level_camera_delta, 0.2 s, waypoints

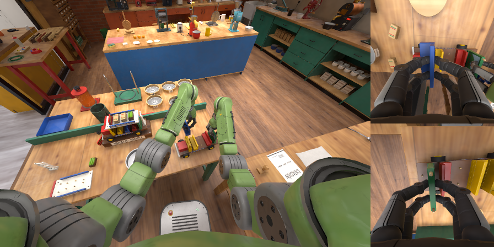R 191 708 460, -2 100 -1, -96 -2 -29, 5, tips 19 -11 145, 18 10 146, -18 12 145, -18 -10 145. L 13 618 449, 0 100 0, 95 0 32, 2, tips 19 8 145, 18 -10 146, -18 -9 146, -18 9 145. Base. Camera 843, 0 80 60, 100 0 0

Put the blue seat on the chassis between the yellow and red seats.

R500505500500500500495t500527484i499459469m499461473r499537476 L500500500500500500498t500473483i500539472m500539472r500462473 B500500500
